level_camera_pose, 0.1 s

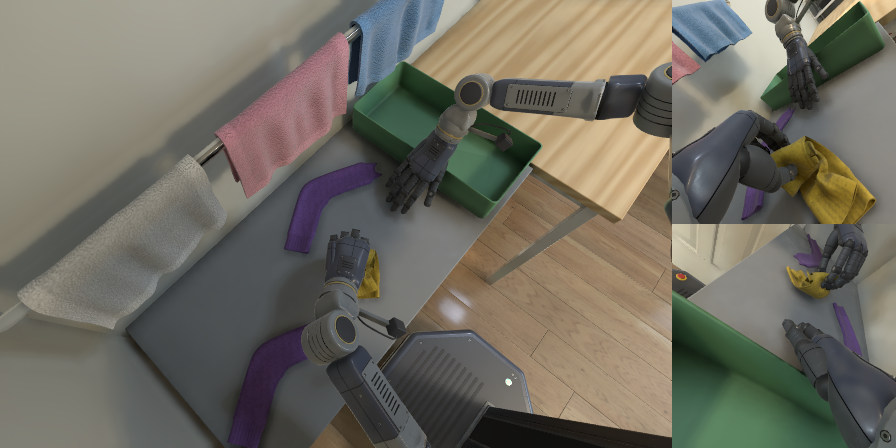R 195 764 430, 3 100 4, -70 5 -71, 29, tips 56 104 75, 26 143 97, 4 153 102, -17 145 98, -40 123 85. L 22 720 240, 2 92 40, -24 39 -89, 18, tips 15 -31 125, 21 -64 126, 4 -65 126, -13 -58 122, -28 -61 109. Camera 775, -2 92 40, 100 3 0
R549691357503600504430505429029t500500500i500500500m500500500r500500500l500500500 L506680310502592540476539411018t500500500i500500500m500500500r500500500l500500500

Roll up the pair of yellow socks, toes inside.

L506680309503586551477550416015t500499499i500502500m500501500l501500500
